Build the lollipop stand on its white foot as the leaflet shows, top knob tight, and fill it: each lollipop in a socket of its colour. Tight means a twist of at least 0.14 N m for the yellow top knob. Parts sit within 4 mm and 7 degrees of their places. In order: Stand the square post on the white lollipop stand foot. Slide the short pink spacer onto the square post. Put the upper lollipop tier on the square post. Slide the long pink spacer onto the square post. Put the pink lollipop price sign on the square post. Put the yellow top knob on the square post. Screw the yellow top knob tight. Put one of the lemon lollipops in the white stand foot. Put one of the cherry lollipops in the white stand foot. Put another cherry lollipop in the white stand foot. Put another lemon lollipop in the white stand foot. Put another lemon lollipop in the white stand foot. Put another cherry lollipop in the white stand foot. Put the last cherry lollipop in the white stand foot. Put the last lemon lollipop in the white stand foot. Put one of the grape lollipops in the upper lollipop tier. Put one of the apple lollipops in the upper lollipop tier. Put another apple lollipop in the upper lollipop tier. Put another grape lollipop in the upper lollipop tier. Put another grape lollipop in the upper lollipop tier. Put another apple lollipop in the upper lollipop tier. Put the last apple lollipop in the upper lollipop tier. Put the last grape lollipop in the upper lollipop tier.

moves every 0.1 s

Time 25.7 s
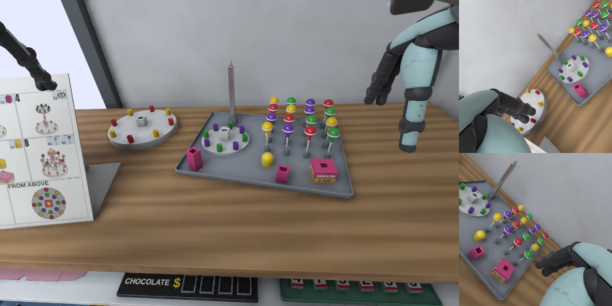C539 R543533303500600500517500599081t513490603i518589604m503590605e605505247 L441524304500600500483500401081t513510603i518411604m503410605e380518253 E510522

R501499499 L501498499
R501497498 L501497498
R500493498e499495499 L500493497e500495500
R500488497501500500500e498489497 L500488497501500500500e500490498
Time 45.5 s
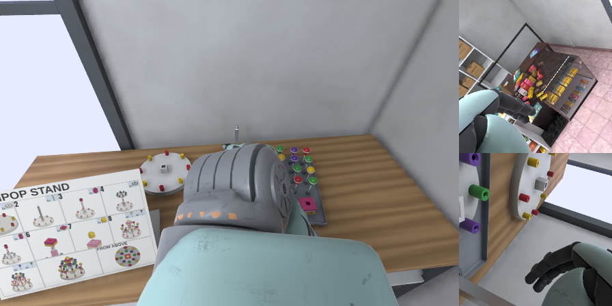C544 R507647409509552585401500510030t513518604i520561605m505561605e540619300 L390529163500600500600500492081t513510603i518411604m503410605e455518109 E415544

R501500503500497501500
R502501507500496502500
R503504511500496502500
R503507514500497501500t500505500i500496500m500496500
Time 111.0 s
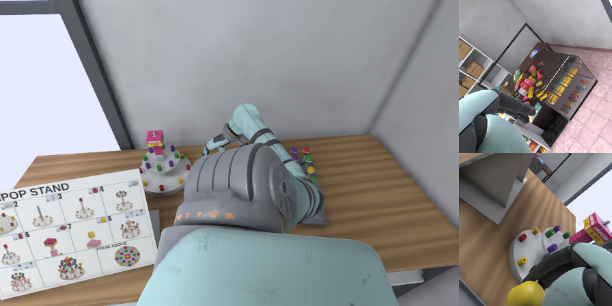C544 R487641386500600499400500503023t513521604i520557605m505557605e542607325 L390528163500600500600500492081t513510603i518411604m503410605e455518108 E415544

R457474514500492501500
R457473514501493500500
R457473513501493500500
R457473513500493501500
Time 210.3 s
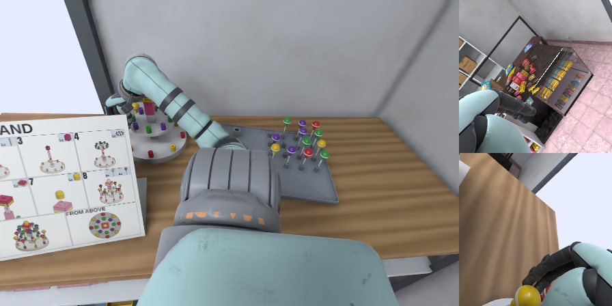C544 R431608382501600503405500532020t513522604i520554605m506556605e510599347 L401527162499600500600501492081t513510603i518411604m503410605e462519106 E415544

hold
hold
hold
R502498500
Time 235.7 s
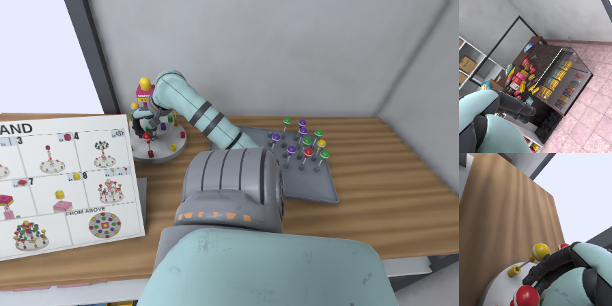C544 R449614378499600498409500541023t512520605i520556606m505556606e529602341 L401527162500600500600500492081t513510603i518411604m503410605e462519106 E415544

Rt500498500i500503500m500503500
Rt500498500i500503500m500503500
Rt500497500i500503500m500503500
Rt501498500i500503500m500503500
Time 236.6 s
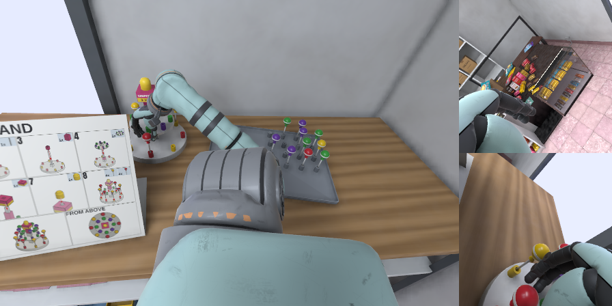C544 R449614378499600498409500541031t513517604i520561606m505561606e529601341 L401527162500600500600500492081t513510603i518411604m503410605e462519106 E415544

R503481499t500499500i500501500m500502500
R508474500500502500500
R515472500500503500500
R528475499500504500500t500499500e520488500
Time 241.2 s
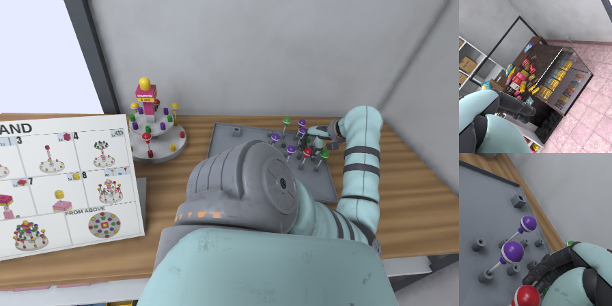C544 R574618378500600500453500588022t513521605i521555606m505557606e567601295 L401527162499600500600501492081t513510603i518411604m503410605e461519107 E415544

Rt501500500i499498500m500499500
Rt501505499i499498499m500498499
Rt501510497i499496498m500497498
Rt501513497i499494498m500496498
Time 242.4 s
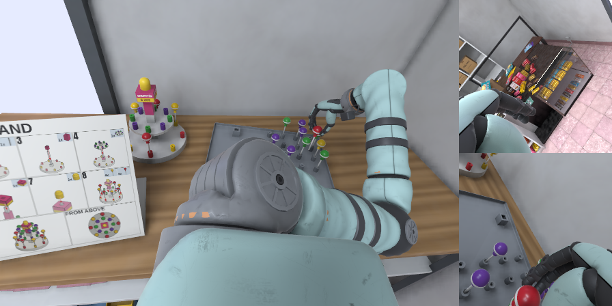C544 R573594378500600500453500589020t512522604i521554606m505555605e576587297 L401527162499600500600501492081t513510603i518411604m503410605e461519106 E415544

R479473505500499500500e502491514
R465487509e496501517
R454498512499499501500e493506517
R449504513e492506518
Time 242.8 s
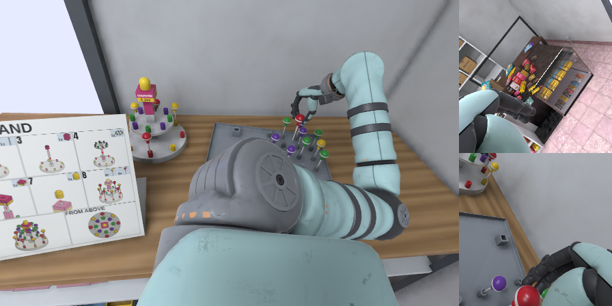C544 R557590383500600499452501588020t512522604i521554605m505555605e576586303 L401527162499600500600501492081t513510603i518411604m503410605e461519106 E415544

R448505514e490507520
R448506513e489507521
R449506512500499501500e487507523
R449506513e486505525
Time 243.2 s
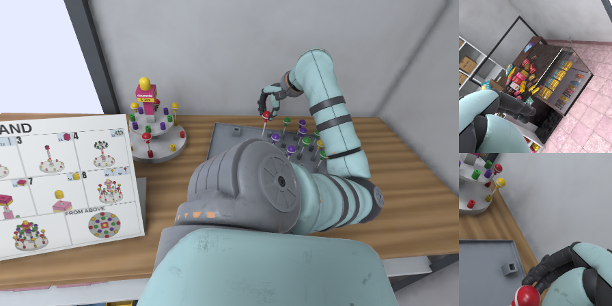C544 R534593388500600498452501588020t512522604i521554605m505555605e571589312 L401527162499600500600501492081t513510603i518411604m503410605e461519106 E415544

R449506513500499500500e484504527
R448506513e481505528
R448505513500499501500e479504529
R449505512e481498528
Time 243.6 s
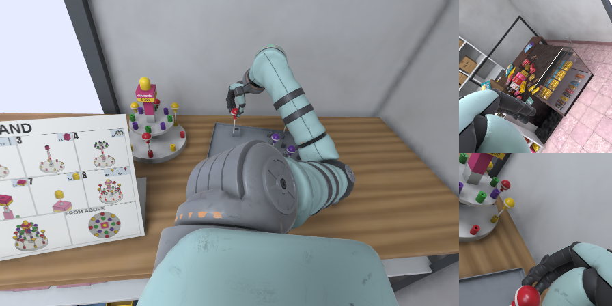C544 R511597394500600498451502587020t512522604i521554605m505555605e563590325 L401527162499600500600501492081t513510603i518411604m503410605e461519106 E415544

R449505512500499501500
R449505512
R449506513
R449506513500499501500e467501527
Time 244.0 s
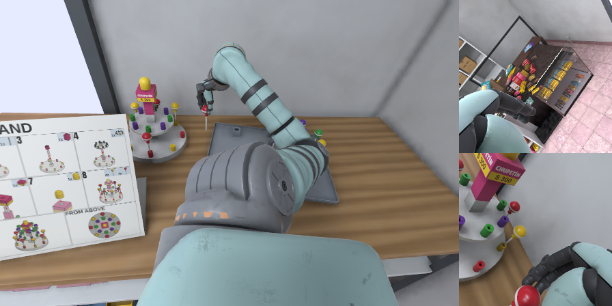C544 R488600400500600497450502587020t512522604i521554605m505555605e553588337 L401527162499600500600501492081t513510603i518411604m503410605e461519106 E415544

R450506512e465502524
R457508511e469502518
R466510509t502512497m500495498e474504512
R481512504
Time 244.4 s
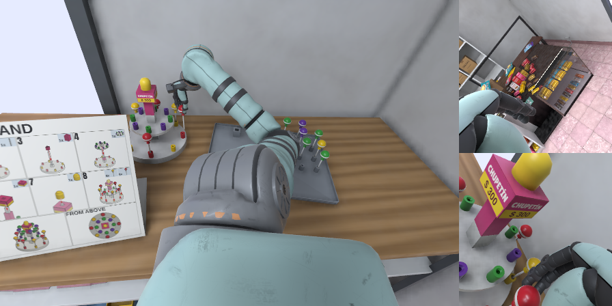C544 R471605404499600497449502586020t512522604i521554605m505555605e539589346 L401528162500600500600500492081t513510603i518411604m503410605e462519106 E415544

R494512501
R500506499
hold
hold
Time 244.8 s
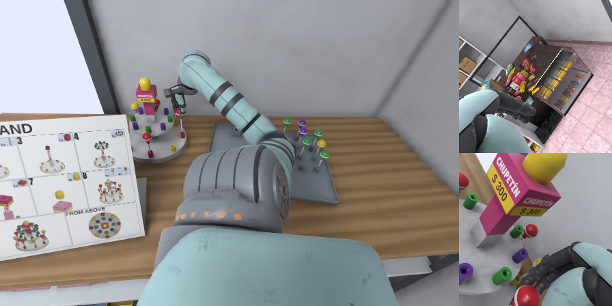C544 R470608404499600497449502586020t513522604i521554605m505555605e537591346 L401527162499600500600501492081t513510603i518411604m503410605e462519106 E415544

R501499500
hold
R501499501
R502499502
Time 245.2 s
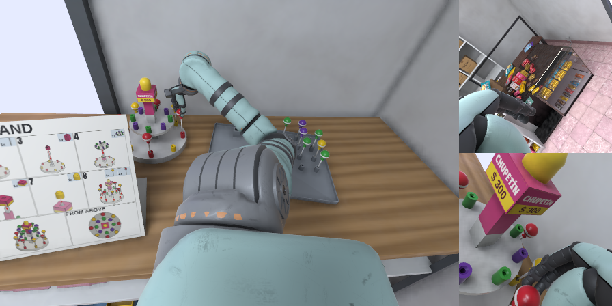C544 R470608405499600497449502586020t513522604i521554605m505555605e537591345 L401527162500600500600500492081t513510603i518411604m503410605e462519106 E415544

R502501502
R501503501
R501504499
R501504499
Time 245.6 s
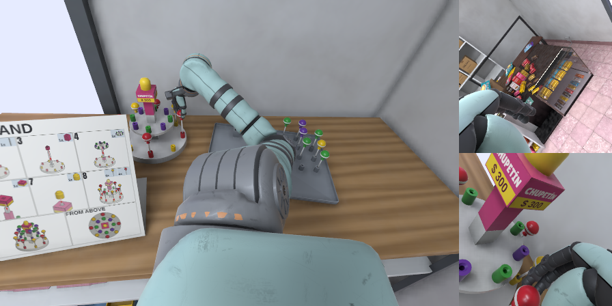C544 R470610405499600497449502586020t513522604i521554605m505555605e537592345 L401527162500600500600500492081t513510603i518411604m503410605e462519106 E415544

R501504499
R501504499
R501503499500500501500
R502503499
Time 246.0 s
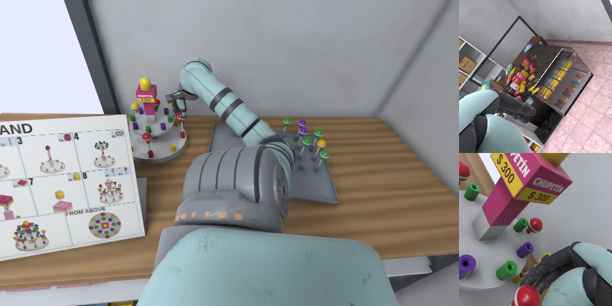C544 R470612405498600497449502586020t513522604i521554605m505555605e537593344 L401527162500600500600500492081t513510603i518411604m503410605e462519106 E415544

R502503499
R501503499t501509498i499495499m500496499
R501502500t500503500i500498500m500499500
Rt500499500i500501500m500501500
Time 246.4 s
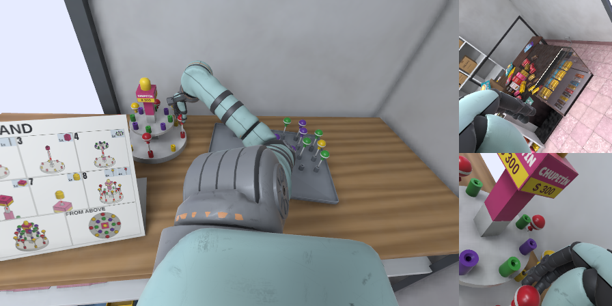C544 R470614405498600497449502586021t513521605i521554606m505556605e537594343 L401527162500600500600500492081t513510603i518411604m503410605e462519106 E415544

R501498499t500499500i500501500m500501500
Rt500498500i500502500m500502500
Rt500498500i500503500m500503500
Rt500496500i500504500m500504500
Rt500498500i500505500
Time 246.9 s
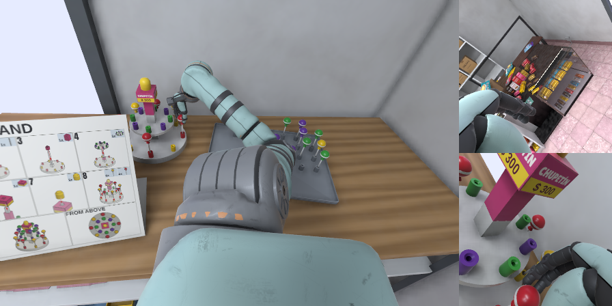C544 R470614405498600497449502586028t512518605i521558606m505559606e537594343 L401527162500600500600500492081t513510603i518411604m503410605e462519106 E415544

hold
Ri499502500
hold
hold
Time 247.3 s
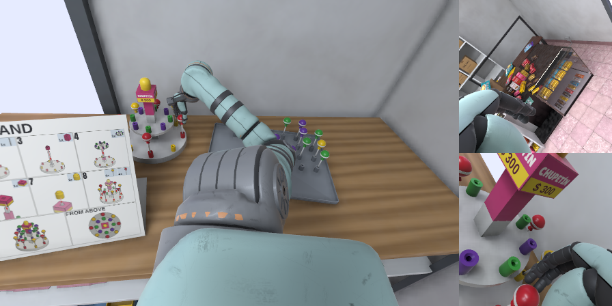C544 R470614405498600497449502586031t512517605i520561606m505561606e537594343 L401527162500600500600500492081t513510603i518411604m503410605e462519106 E415544

hold
hold
R502498499
hold
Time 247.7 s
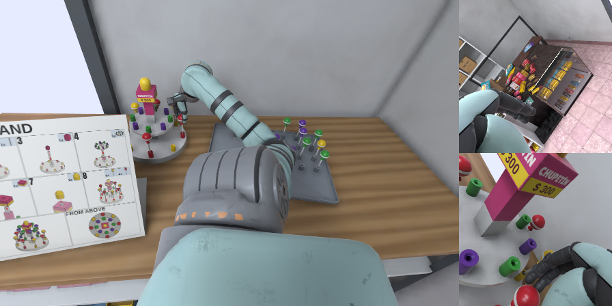C544 R470614405498600497449502586031t512517605i520561606m505561606e538594343 L401527162500600500600500492081t513510603i518411604m503410605e462519106 E415544

hold
R501498499
hold
R501496499
R501489499
R502480499t500499500i500502500m500502500
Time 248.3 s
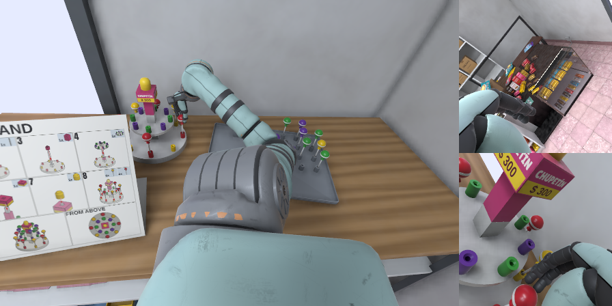C544 R471612405498600497449502586031t512517605i520561606m505561606e538593344 L401527162500600500600500492081t513510603i518411604m503410605e462519106 E415544

R506470499500501500500
R513463498500503500500
R527465496500504500500e517486499
R541473494500504500500e524492491
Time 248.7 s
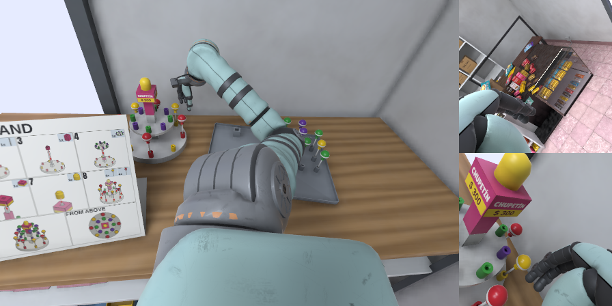C544 R477599404498600498453501588034t512516605i520563606m505563606e543587345 L401527162500600500600500492081t513510603i518411604m503410605e462519106 E415544

R550483492500505500500e529497483
R554492492500505500500e530502477
R555499492500505499500e528505473
R555503492500506499500e525507471
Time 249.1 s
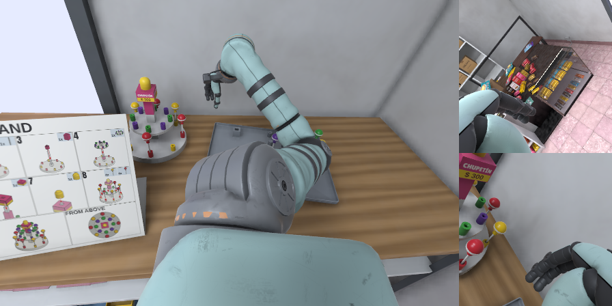C544 R499595401497600498459501591034t512516605i520563606m505563606e555587336 L401527162500600500600500492081t513510603i518411604m503410605e461519106 E415544

R555506492500506499500e522508470
R554507492500506499500e519509470
R554507493500506499500e517508471
R554508493500506499500e515506472
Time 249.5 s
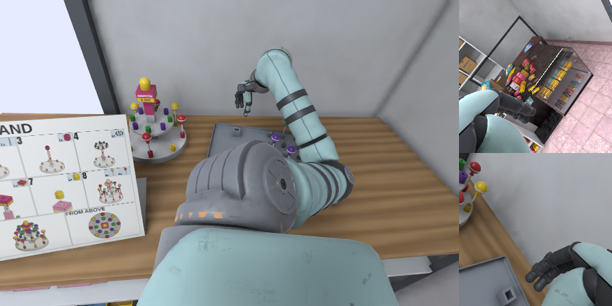C544 R523598398498600499468500595034t512516605i520563606m505563606e564591323 L401527162499600500600501492081t513510603i518411604m503410605e461519106 E415544

R553508492500506499500e512506473
R553507492500506499500e510505475
R554507492500505499500e508504478
R553507493500505499500e506503481
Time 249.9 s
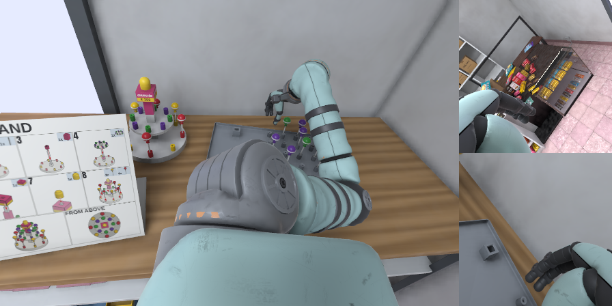C544 R547601395498600499475500597034t512516605i520563606m505563606e568593312 L401527162499600500600501492081t513510603i518411604m503410605e461519106 E415544

R553507493500506499500e505502483
R553507493500506499500e505500485
R553508493500505499500e505499488
R551508493501505499500e504499491
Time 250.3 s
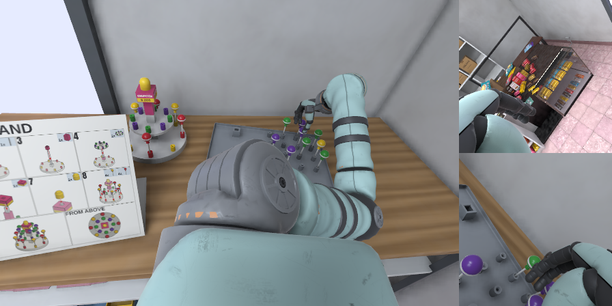C544 R570605392499600499483500599034t512516605i520563606m505563606e570593306 L401527162499600500600501492081t513510603i518411604m503410605e461519106 E415544

R547510493501505499500e502500493
R540510494500504498500e501499497
R525511497
R512511499500502499500
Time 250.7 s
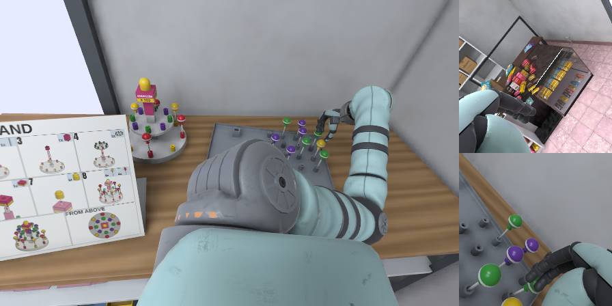C544 R587610390499600500488500599034t512516605i520563606m505563606e571594304 L401527162499600500600501492081t513510603i518411604m503410605e461519106 E415544

R504506500
R500501500
hold
hold
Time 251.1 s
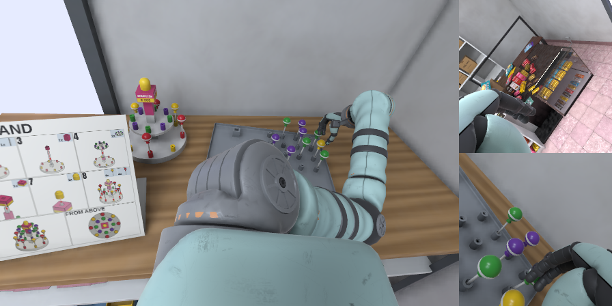C544 R589612390500600500490500599034t512516605i520563606m505563606e570594304 L401527162499600500600501492081t513510603i518411604m503410605e461519106 E415544

hold
hold
R499499500
R498499501
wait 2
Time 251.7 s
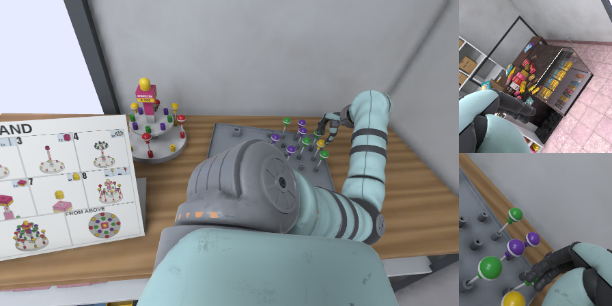C544 R588613390500600500490500599034t512516605i520563606m505563606e570594304 L401527162499600500600501492081t513510603i518411604m503410605e461519106 E415544

hold
R500503500
R500507501500499500500
R500510501
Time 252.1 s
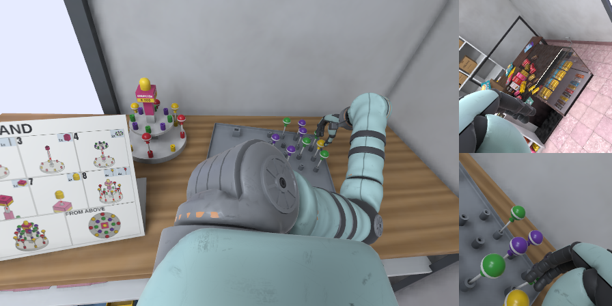C544 R588615390500600500489500599034t512516605i520563606m505563606e570595304 L401527162499600500600501492081t513510603i518411604m503410605e461519106 E415544

R499511500t500503500i500495500m500497500
R499508500t500506500i500493500m500494500
R500504500i500493500
R500501500t500505500i500492500m500494500
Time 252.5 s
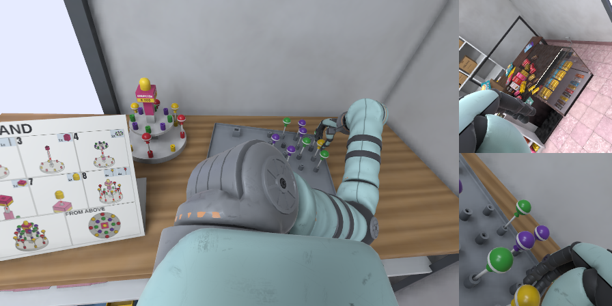C544 R588619390500600500489500599024t512521605i520556606m505558606e568597304 L401527162499600500600501492081t513510603i518411604m503410605e461519106 E415544

Rt500504500i500493500m500494500
Rt500501499i500497499m500499499
Rt501506498i499497498m500499498
Rt501512497i499496498m500497498
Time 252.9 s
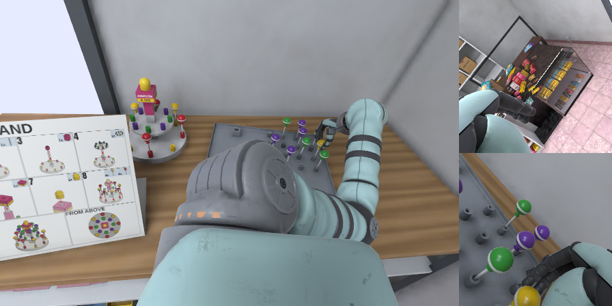C544 R588619390500600500489500599022t512521604i520554606m505556605e568597304 L401527162499600500600501492081t513510603i518411604m503410605e461519106 E415544

Rt502513497i499495498
R499497500m500496499
R499489500t501511498m500495499
R500479500500499500500t501510498i499494499
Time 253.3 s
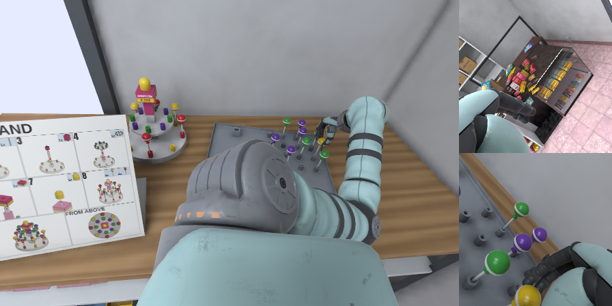C544 R588616390500600500489500599020t513522604i520554605m505556605e569596304 L401527162499600500600501492081t513510603i518411604m503410605e461519106 E415544

R499469499500496500500e509486504
R498461498500491500500e512479506
R492454497500487500500e514474505
R484452494500484500500
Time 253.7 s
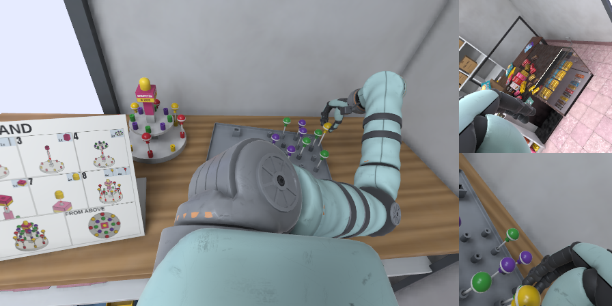C544 R586598389500600500474500597020t513522604i520554606m505556605e574587305 L401527162499600500600501492081t513510603i518411604m503410605e461519106 E415544

R471462490499482500500
R459476486499482500500e502496500
R453490486500482501500e495510501
R450500488500481501500e494512500
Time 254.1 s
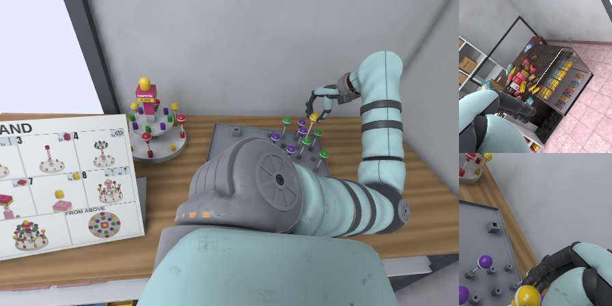C544 R568590384501600501449500586020t513522604i520554606m505556605e576584305 L401527162499600500600501492081t513510603i518411604m503410605e461519107 E415544

R449505491499481501500e495509502
R450506495499481501500e494507507
R450506497499481501500e493506512
R450505499499481501500e492505515
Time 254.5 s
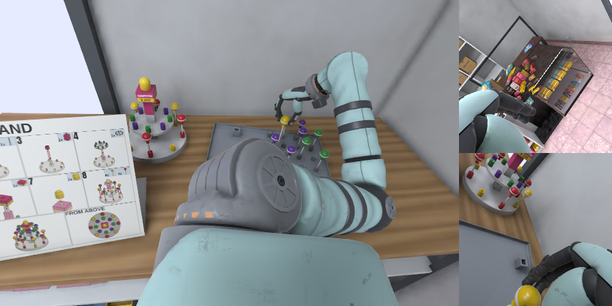C544 R546593382501600500427501568020t513522604i520554606m505556605e573588308 L401527162499600500600501492081t513510603i518411604m503410605e461519106 E415544

R450505500500480500500e490505518
R450505501500480500500e488505521
R450505502499481501500e486505524
R450505502500481501500e484505525
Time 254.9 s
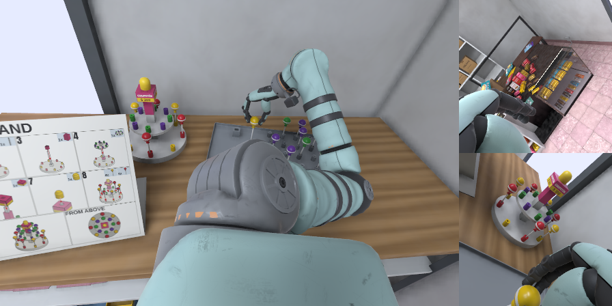C544 R525595382502600500410502544020t513522604i520554606m505556605e568590317 L401527162499600500600501492081t513510603i518411604m503410605e461519106 E415544

R450504503500481500500
R450504503500482500500
R450504503500482501500
R450504504500481501500
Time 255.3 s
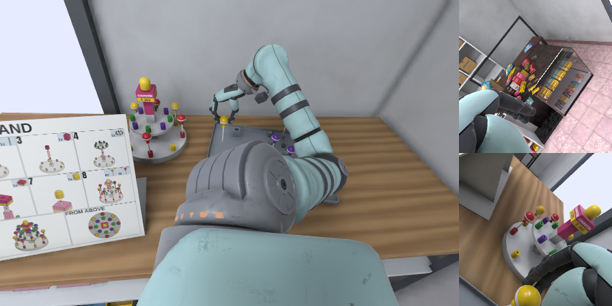C544 R503598384502600500401502516020t513522604i520554606m505556605e560590329 L401527162499600500600501492081t513510603i518411604m503410605e461519106 E415544

R448505504500481500500
R447506504501482500500e465503529
R447506504501482501500e461505527
R448507504500483501500e460502525
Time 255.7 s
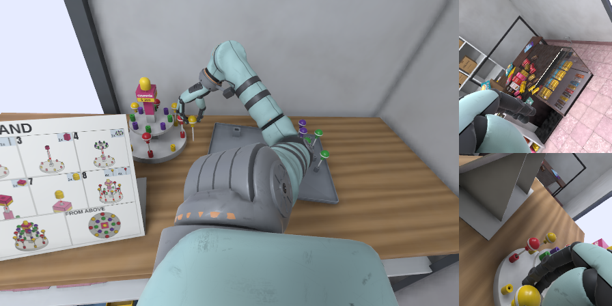C544 R479601385502600501401502488020t513522604i520554606m505556605e546590341 L401527162499600500600501492081t513510603i518411604m503410605e462519106 E415544

R454508503500485501500e463502520
R463508502501488501500e468503514
R478509501501493501500
R492509500
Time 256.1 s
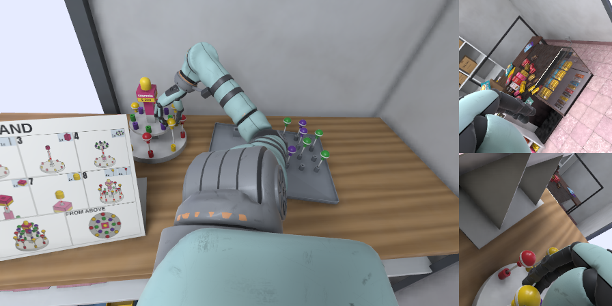C544 R466606386502600501404502473020t513522604i520554606m505556605e533590348 L401527162500600500600500492081t513510603i518411604m503410605e462519106 E415544

R499506499
R501501499501500500500
hold
hold
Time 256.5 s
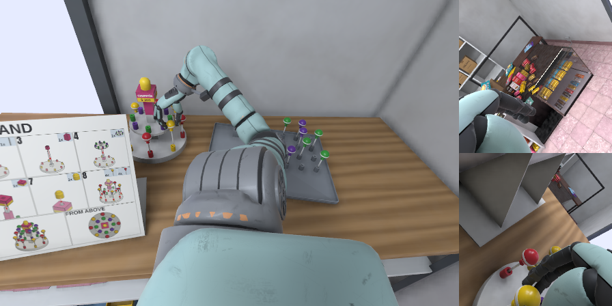C544 R465607386502600502404502473020t513522604i520554606m505556605e532592347 L401527162499600500600501492081t513510603i518411604m503410605e462519106 E415544

hold
hold
R502498499
R503497499
hold
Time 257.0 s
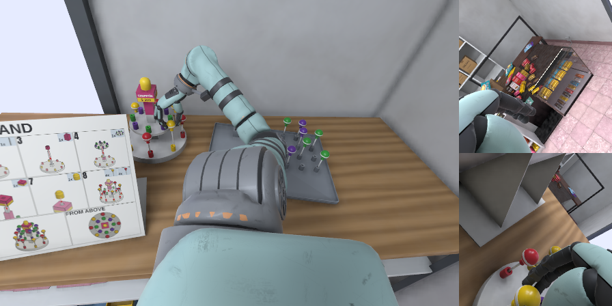C544 R466607386502600502404502473020t513522604i520554606m505556605e532592347 L401527162500600500600500492081t513510603i518411604m503410605e462519106 E415544

hold
hold
R500499499
R499500499
R498501499
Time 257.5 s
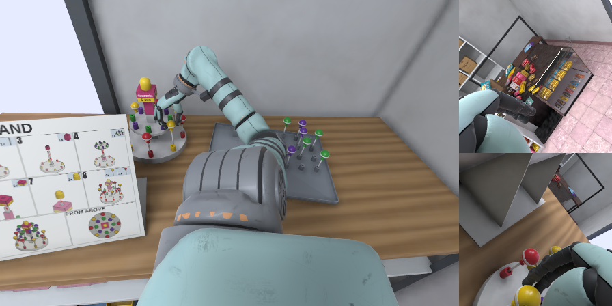C544 R465608386502600502404502473020t513522604i520554606m505556605e532592347 L401527162500600500600500492081t513510603i518411604m503410605e462519106 E415544

R499502499
R500503499
R500504499
R501504499
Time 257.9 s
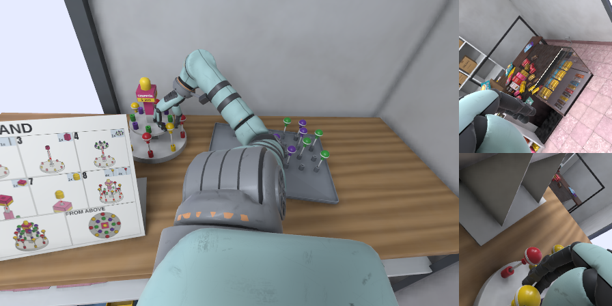C544 R465610386502600502404502473020t513522604i520554606m505556605e531593347 L401527162500600500600500492081t513510603i518411604m503410605e462519106 E415544

R502504500499500501500
R502504500
R502504500
R501503499500500501500
